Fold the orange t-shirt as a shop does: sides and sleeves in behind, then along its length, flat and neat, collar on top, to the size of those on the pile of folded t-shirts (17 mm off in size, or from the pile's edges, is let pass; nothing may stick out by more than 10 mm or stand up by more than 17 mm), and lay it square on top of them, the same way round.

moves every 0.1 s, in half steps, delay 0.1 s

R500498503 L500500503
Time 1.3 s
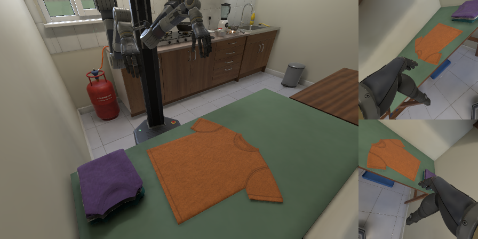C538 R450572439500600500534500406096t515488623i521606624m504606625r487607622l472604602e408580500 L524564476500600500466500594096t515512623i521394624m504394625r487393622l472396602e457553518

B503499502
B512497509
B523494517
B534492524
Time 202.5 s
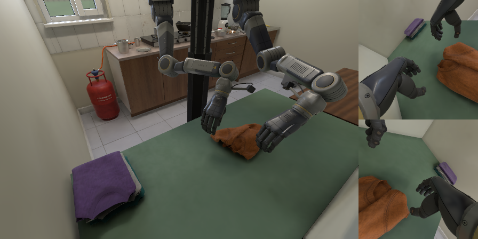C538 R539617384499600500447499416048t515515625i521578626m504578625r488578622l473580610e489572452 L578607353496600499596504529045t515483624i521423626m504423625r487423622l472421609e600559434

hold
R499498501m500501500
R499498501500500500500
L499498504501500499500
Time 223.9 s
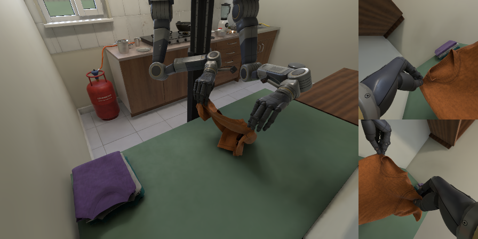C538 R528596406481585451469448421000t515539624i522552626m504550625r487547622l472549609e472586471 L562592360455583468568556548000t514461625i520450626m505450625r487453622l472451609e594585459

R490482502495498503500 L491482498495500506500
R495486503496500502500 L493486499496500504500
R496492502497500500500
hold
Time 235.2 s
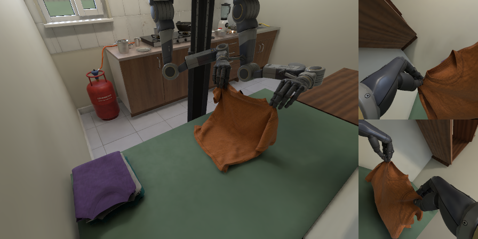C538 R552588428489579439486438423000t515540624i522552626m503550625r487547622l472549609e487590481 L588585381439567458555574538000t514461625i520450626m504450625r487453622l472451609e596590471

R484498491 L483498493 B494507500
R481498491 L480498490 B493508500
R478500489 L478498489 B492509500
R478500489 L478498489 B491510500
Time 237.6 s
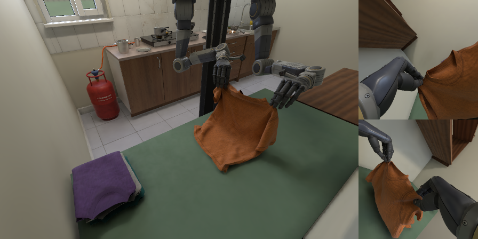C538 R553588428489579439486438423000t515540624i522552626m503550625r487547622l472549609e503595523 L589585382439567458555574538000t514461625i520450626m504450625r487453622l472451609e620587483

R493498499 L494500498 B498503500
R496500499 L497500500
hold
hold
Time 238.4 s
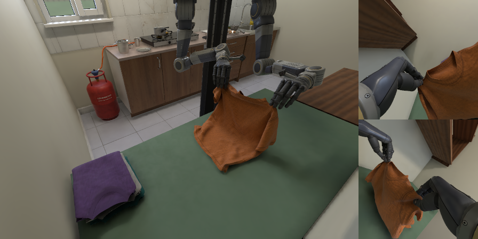C538 R552588428489579439486438423000t515540624i522552626m503550625r487547622l472549609e504595525 L588585382439567458555574538000t514461625i520450626m504450625r487453622l472451609e621587483

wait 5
R502502504 L502502504
R505506507501500499500 L507508507501500499500
R509512508503500500500 L513514512503500497500
R512516511503500500500 L519518514501500496500
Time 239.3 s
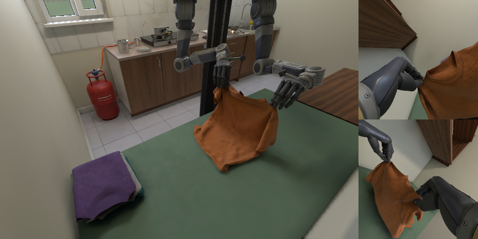C538 R553589428489579440485439422000t515540624i522552626m503550625r487547622l472549609e504595525 L589586382439567458556574538000t514461625i520450626m504450625r487453622l472451609e621587484

R516522515504500498500 L522524517502500494500
R521526516506500500500 L525528520505500494500
R521526516506500500500 L528530520505500494500
R521526516507502498500 L528530520502500494500
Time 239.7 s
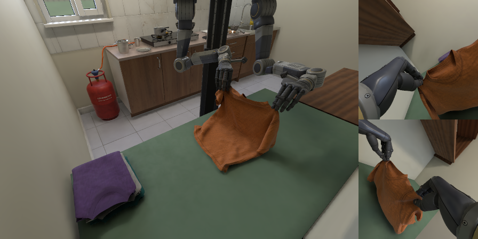C538 R557594431489581442485441420000t515540624i522552626m503550625r487547622l472549609e504595524 L594591386442571460558571540000t514461625i520450626m504450625r487453622l472451609e622588486

R521528516 L527530521502500494500
R521528516506500500500 L527530521505500494500
R522528517507500498500 L527530521505500494500
R522528517507500498500 L527530521504500493500
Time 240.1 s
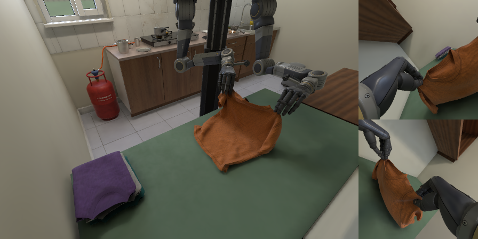C538 R562601434489583446484445418000t515540624i522552626m503550625r487547622l472549609e505595521 L601599390445574462561567542000t514460625i520450626m504450625r487453622l472451609e623589489

R521528516506500500500 L528530520504500493500
R522528517506500500500 L527530521504500496500
R522528517507500498500 L525530520504500496500
R522528517507502498500 L527530521504500493500
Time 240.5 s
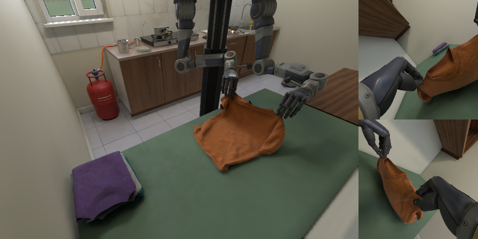C538 R567607437490586450484449416000t515540624i522552626m503550625r487547622l472549609e506595517 L607606394448578464564563544000t514460625i520450626m504450625r487453622l472451609e624590491

R522528517508502497500 L527530521504500493500
R521528516510502498500 L527530521505500494500
R521530516510502498500 L525530520507500493500
R522530517510502498500 L525530520504500493500
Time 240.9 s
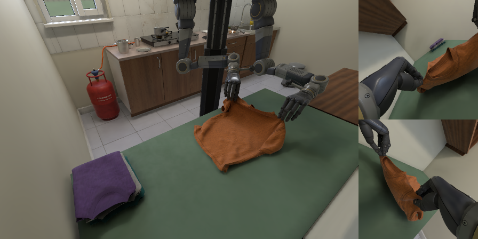C538 R572614441491589456482455413000t515540624i522552626m503550625r487547622l472549609e508594512 L614613398452581467567558546000t514460625i520450626m504450625r487453622l472451609e625590492

R522530517510502498500 L525530520504500493500
R522528517510502498500 L525530520504500493500
R521526516510502498500 L521526519504500493500
R518522513508500497500 L518520516504500496500
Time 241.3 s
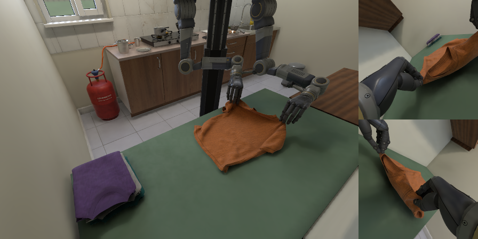C538 R578621444491592462480461410000t515540624i522552626m503550625r487547622l472549609e511593507 L620620402456585470570553548000t514460625i520450626m504450625r487453622l472451609e626591494

R510516509 L513514512503500497500
R507510507503500500500 L509508508
L503504505500500497500
R500500503
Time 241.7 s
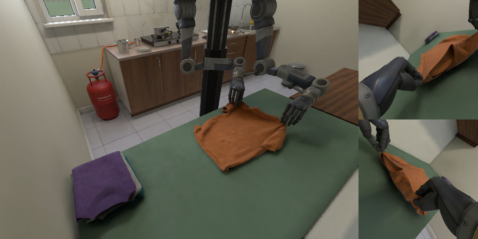C538 R581625446492594466479465409000t515540624i522552626m503550625r487547622l472549609e514592505 L623624405458586471571551549000t514460625i520450626m504450625r487453622l472451609e627591494

hold
hold
hold
hold
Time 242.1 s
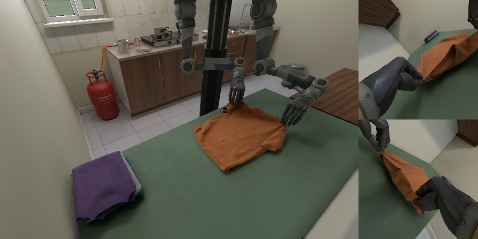C538 R581625446492594467479466408000t515540624i522552626m503550625r487547622l472549609e514592505 L624625405459587471571550549000t514460625i520450626m504450625r487453622l472451609e627591494

hold
hold
hold
hold
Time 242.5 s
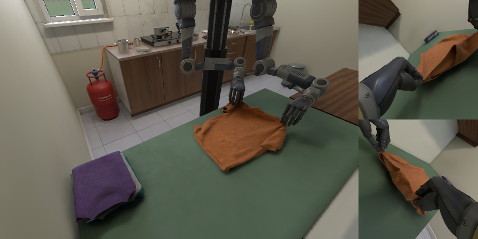C538 R581625446492594467479466408000t515540624i522552626m503550625r487547622l472549609e514592505 L624625405459587471571550549000t514460625i520450626m504450625r487453622l472451609e627591494

hold
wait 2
R502500504 L502500504
R505502507501502499500 L505500507501500499500
R510502509504502498500 L508502509
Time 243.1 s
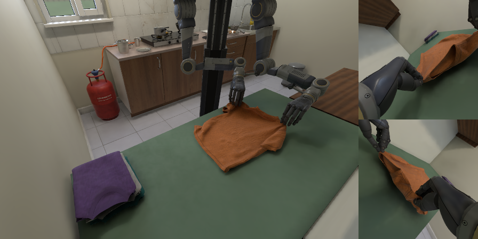C538 R582625447492594467479466408000t515540624i522552626m503550625r487547622l472549609e514592505 L624625405459587471571550549000t514460625i520450626m504450625r487453622l472451609e627591494

R513504512504502498500 L513506512503500497500
R516508515504502498500 L516508515
R521510516506502500500i498486494 L518508516503500497500
R522510517506502500500 L519510517504500496500
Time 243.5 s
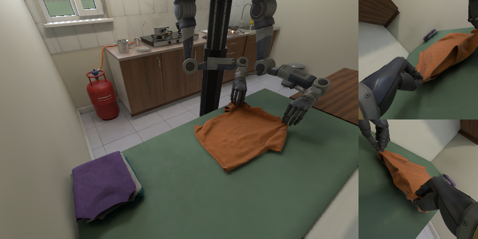C538 R585627449493595470477469408000t515540624i522552626m503550625r487547622l472549609e517591503 L627626407461588473572548550000t514460625i520450626m504450625r487453622l472451609e627591495

R522510517505502497500 L522510517502500494500
R521510519507502498500 L519510517502500494500
R521510519507502498500 L519510517502500494500
R522510517508504497500 L519512517504500496500
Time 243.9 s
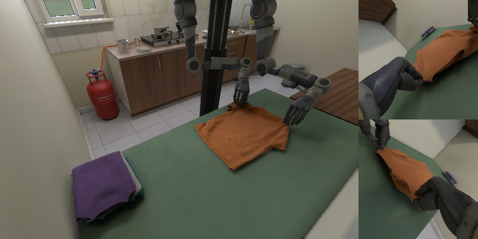C538 R591630453493597475475474407000t515540624i523552626m503550625r487547622l472549609e522589501 L633629411464590475574544551000t514460625i520450626m504450625r487453622l472451609e628591495

R521512516508504497500 L519512517505500494500
R518510513508504497500 L518508516504500493500
R515510513507502498500 L515506513502500494500
R509506511506502500500 L510506509503500497500
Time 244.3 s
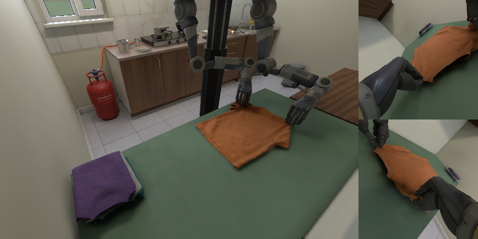C538 R595632456494598481472480406000t515540624i523552626m503550625r487547622l472549609e527588499 L637632414468592478576539552000t514460625i520450626m504450625r487453622l472451609e629591496

R505504507504502498500 L507504507503500497500
hold
R500500503
hold
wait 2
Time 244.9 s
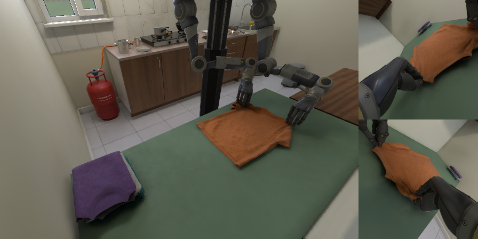C538 R597634457495598483471483406000t515540624i523552626m503550625r487547622l472549609e529587499 L639633415469593479576537553000t514460625i520450626m504450625r487453622l472451609e630590496

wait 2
Rt502520492i497488495 Lt504478490i500514494m500505497r500499500l500499500
Rt501511496i498495498m501501499r500505500l499505500 Lt503488495i501505498m500500499r500494500l499495500
Rt500498499i499504499m501508500r500511501l500510500 Lt501501499i501494500m500493500r500492500l499490500
Rt500493500i500509500m500510500r501509500l500511500 Lt501507500i500490500m500491500r500488500l500488500
Rt501492500i500508499m500509500r500508500 Lt501508500i500491499m500491500l501493500
Rt500494501i500505500m500504501l501505500 Lm500496501l501495500
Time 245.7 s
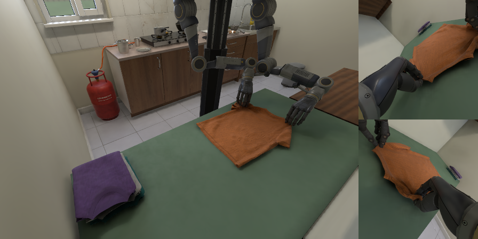C538 R597634457495598483471483406003t515538623i521556625m504557625r488556622l472558609e529587499 L639633415469593479576537553002t515461624i521445626m504444625r487445622l472442609e630590496

Rt500498501i500501500 Lt500502500i500498500m500499500
Rm500499500
Rt500495500i500505500m500505500r500507500l500506500 Lt500506501i500495501m500494500r500494500l500494500
Li500495500l500494500
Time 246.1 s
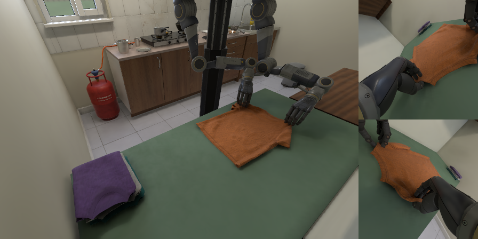C538 R597634457495598483471483406013t515532625i521561625m504561625r487561622l473563609e529587499 L639633415469593479576537553013t515467624i521439625m504440625r487439622l472437609e630590496

Rm500505500 Lr500495500
hold
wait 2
Rt500495500i500505500m500505500r500505500l500505500 Lt500505500i500495500m500495500r500495500l500495500
hold
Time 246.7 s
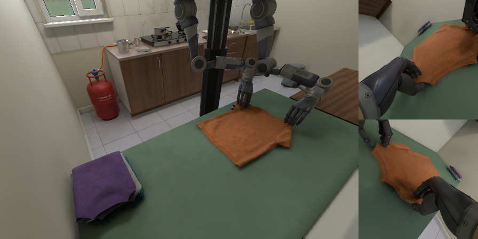C538 R597634457495598483471483406024t515527624i521566625m504567625r487567622l472569609e529587499 L639633415469593479576537553024t515473625i521434625m504433625r487433622l472431609e630590496

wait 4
Rt500497500i500502500m500502500r500502499l500502500 Lt500502500i500498500m500498500r500498500l500498500
hold
hold
Rr500501500
hold
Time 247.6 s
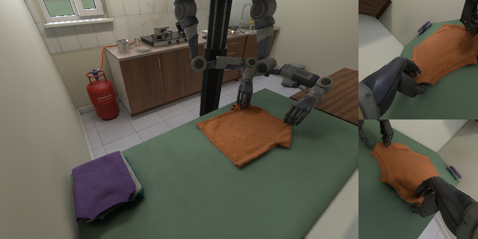C538 R597634457495598483471483406038t514520624i521573625m504573625r487574621l472575610e529587499 L639633415469593479576537553037t515479625i521427625m504427626r487426622l472425609e630590496

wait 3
R500490503i500501500l500501500 L500492503t500501500i500499500r500499500l500499500
R502482504t501498500i500502500m500502500r500502500l500502500 L502482504500500497500t500502500i500498500m500498500r500498500l500498500
R503472505503500500500 L503472505502500494500
R502464507504500498500t500497500i500503500m500503500r500503500l500503500 L503466505505500494500t500503500i500497500m500497500r500498500l500497500
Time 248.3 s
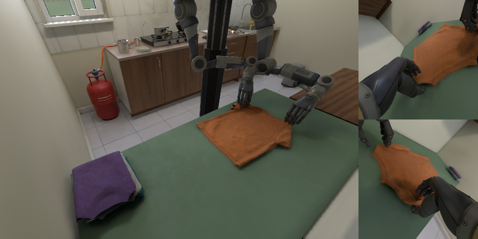C538 R597631457495599484471483406040t515519624i521574625m504574626r487575621l472577610e529587499 L639631415471593479577536553039t515480625i521426625m504426626r487425622l472423609e630590496

R500458506504498498500i500502500 L502460504505498494500i500498500
R496456504504498498500t500498500i500502500m500502500l500502500 L499456501507494493500i500498500r500498500l500498500
R492454501506494500500e493496486 L496456499508488491500
R486456495507490498500t500499500i500501500m500501500r500501500l500502500 L494458498509482490500t501502500i500499500m500499500r500498500l500499500
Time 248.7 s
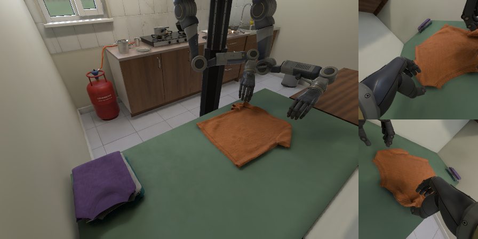C538 R597622458496599487472487405045t515517624i521577625m504577626r487577621l472579610e529586498 L640622416476596483576529557044t514483625i521423625m504423626r487423622l472421609e629591496

R478460491507490498500t500499500 L491460498509480490500
R472462489506490500500t500498500i500501500m500501500r500502500 L488462495508480491500i500499500m500498500l500498500
R466462484506490500500i500501500 L485464492509478492500
R460466478506490500500i500502500m500501500l500501500 L484466491511478491500t500501500i500498500r500499500
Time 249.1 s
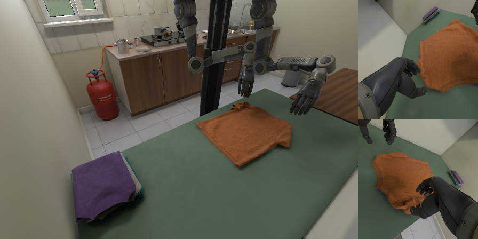C538 R593613456498600492480492402047t515515624i521578625m504578626r487579621l472581610e525587496 L639614415486598487568519570047t515484625i521422625m504422626r487422622l472419609e627592498

R460472478504490498500i500501500 L484472491508482491500
R463478481504492498500 L484478491507486493500
R472484486503494500500 L487486494505490494500
R481490491 L493490496503492497500
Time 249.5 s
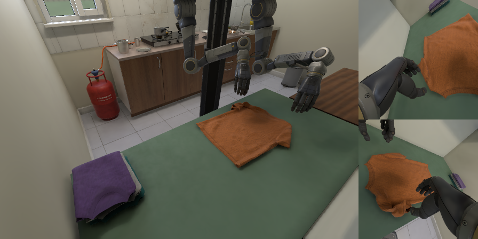C538 R585607451500600496486496401049t515515624i521579625m504579626r487579621l472582610e519588497 L636608412494599492559510580049t515485625i521421625m504421626r487421622l472419609e626592497

R490494496 L496494499501496499500
R496496499500500500500
hold
hold
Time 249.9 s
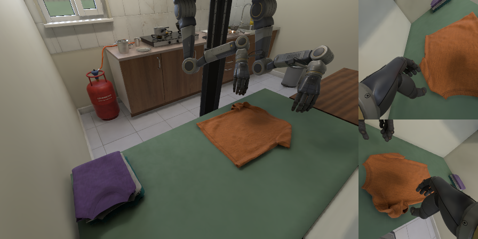C538 R583606450499600496488496401049t515515624i521579625m504579626r487579621l472582610e517589497 L635608412495600493557509581049t515485625i521421625m504421626r487421622l472419609e626592497

R497500503
B503497506
B507492517
B512485530
B517480541
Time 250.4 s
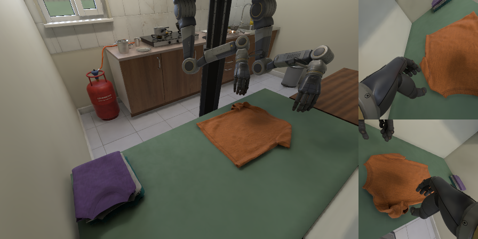C538 R584606450499600496490496401049t515515624i521579625m504579626r487579621l472582610e516589495 L637608413495600493556509583049t515485625i521421625m504421626r487421622l472419609e625592497

B522476551
B526472559
B529469566
B531467572
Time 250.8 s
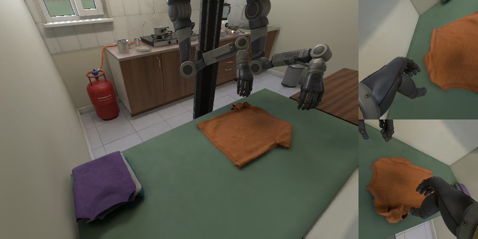C538 R586606445500600496505496400049t515515624i521579625m504579626r487579621l472582610e513589480 L644608417496600492543509590049t515485625i521421625m504421626r487421622l472419609e620591498

B532466575
B532465575
B532465574
B531467571
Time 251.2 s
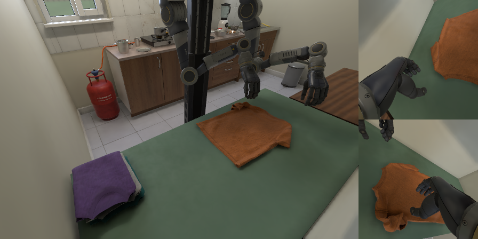C538 R591606439501600496527496404049t515515624i521579625m504579626r487579621l472582610e512589457 L655608425498600491521509597049t515485625i521421625m504421626r487421622l472419609e612591499

B529470566
B525473559
B521476550
B517481540
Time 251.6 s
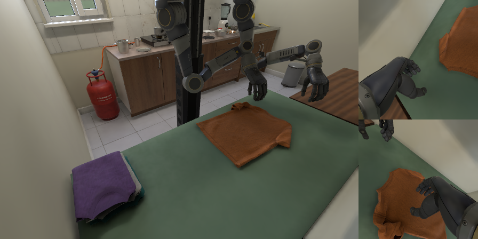C538 R597606435502600497546496411049t515515624i521579625m504579626r487579621l472582610e516589437 L662608434500600491501509600049t515485625i521421625m504421626r487421622l472419609e606592498

B512486529
B507492517
hold
hold
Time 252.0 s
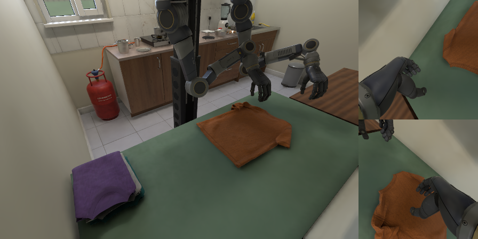C538 R600606434502600497555496416049t515515624i521579625m504579626r487579621l472582610e520589428 L665608439501600491491509599049t515485625i521421625m504421626r487421622l472419609e602592497

R493498493 L493498493 B500500500
R485498481 L485498481500502500500
R475500465 L474498466
R467502450500502500500 L466498454500504500500
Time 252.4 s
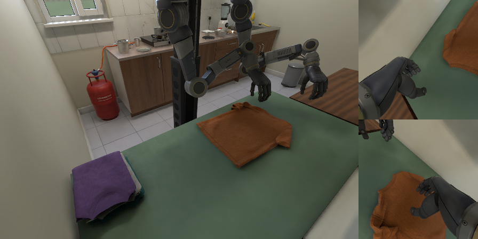C538 R599606433502600496555496416049t515515624i521579625m504579626r487579621l472582610e518589427 L664608437501600491492509599049t515485625i521421625m504421626r487421622l472419609e602592497

R459500440 L458498444500506500500
R455500433499502499500 L454500441
R455500431499502499500 L452500439500504500500
R456500429499502499500 L454498441499506499500
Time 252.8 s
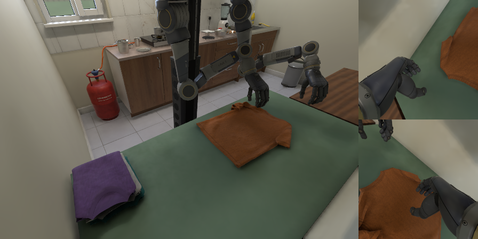C538 R591607419502600497554496416049t515515624i521579625m504579626r487579621l472582610e507593429 L655608425500600492495508599049t515485625i521421625m504421626r487421622l472419609e601592495

R457502428499502499500 L455496442499506499500
R459502426 L457498443500506500500
R459502426500502500500 L457498446500506500500
R460502427500504500500 L457500449500506500500
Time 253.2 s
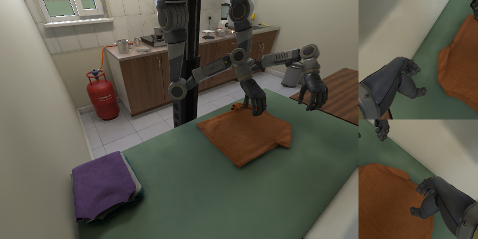C538 R582607403503600496553495415049t515515624i521579625m504579626r487579621l472582610e497595435 L646608412500600491499509600049t515485625i521421625m504421626r487421622l472419609e601591492

R462504429499504499500 L459498450499506499500
R463504427 L459498453497506500500
R463506427497502500500 L460500457497506500500
R464508426497504500500 L462502458499506499500
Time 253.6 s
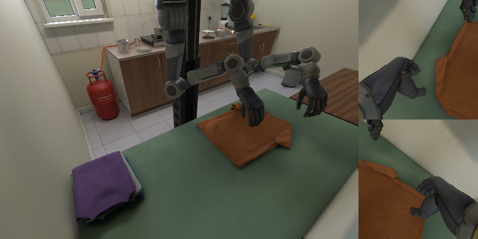C538 R573608387503600496551495414049t515515624i521579625m504579626r487579621l472582610e494595439 L637608401500600491504509600049t515485625i521421625m504421626r487421622l472419609e601591489

R467510426 L462504458500506500500
R468510424499504499500 L462502458499506501500
R468512424 L465504461497506500500
R470512425499502499500 L466504462497508500500
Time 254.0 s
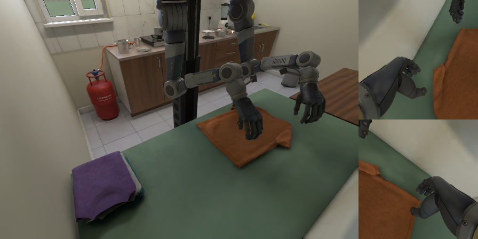C538 R566610370503600495549494413049t515515624i521579625m504579626r487579621l472582610e494595437 L628609391499600491508509599049t515485625i521421625m504421626r487421622l472419609e602589485

R473512434499502499500 L470504471
R480508445 L475504477499504499500
R486506461500502500500 L482502484499504499500
R490504475 L488500489
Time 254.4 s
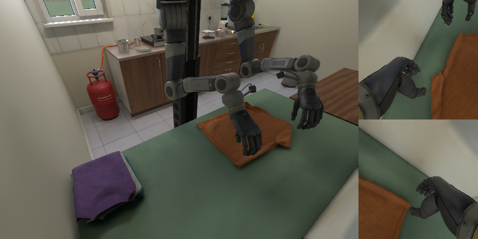C538 R560613354503600494548493412049t515515624i521579625m504579626r487579621l472582610e496594432 L622610384499599490513510599049t515485625i521421625m504421626r487421622l472419609e602588482

R494502489
hold
hold
hold
